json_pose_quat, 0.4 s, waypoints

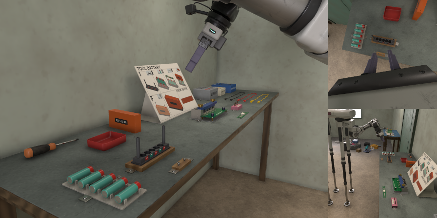R 635 -127 286, 47 20 -86, 41 -91 1, 30. Base. Camera 320 520 323, 52 -83 -22, -85 -53 -1
{"arm": {"position": [0.635, -0.127, 0.286], "rotation": [0.048, -0.942, -0.204, -0.261], "gripper": 0.030}, "base": [0.000, 0.000, 0.000]}

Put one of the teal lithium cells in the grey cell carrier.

{"arm": {"position": [0.723, -0.053, 0.251], "rotation": [0.123, -0.881, -0.388, -0.243]}}
